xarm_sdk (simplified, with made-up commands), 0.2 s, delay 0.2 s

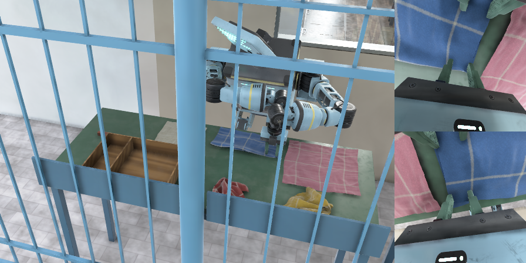R 407 147 19, 4 1 -100, 1 -100 0, 34. L 515 144 18, -7 -1 -100, 0 100 -1, 34. Base. Camera 2024 281 1170, -78 -25 -58, -31 95 0
right.set_servo_cartesian([407.0, 147.5, 18.9, -179.7, -2.4, 0.5])
right.set_gripper_position(264)
left.set_servo_cartesian([514.7, 143.5, 17.8, -179.6, -3.9, -179.8])
left.set_gripper_position(266)
base.move(0.0, 0.0, 0.0)

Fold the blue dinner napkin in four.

right.set_servo_cartesian([406.9, 147.5, 13.6, -179.7, -2.4, 0.5])
left.set_servo_cartesian([514.7, 143.9, 12.9, -179.6, -3.9, -179.8])
